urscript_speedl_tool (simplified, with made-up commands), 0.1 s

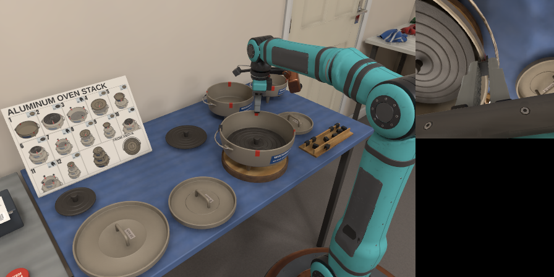R 181 606 1086, 0 100 0, 11 0 99, 12. Camera 762, -1 57 82, 100 1 0

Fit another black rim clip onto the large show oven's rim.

speedl(in_tool([0.002, 0.003, 0.012, -0.04, 0.02, 0.00]), a=5)
rq_move(255)
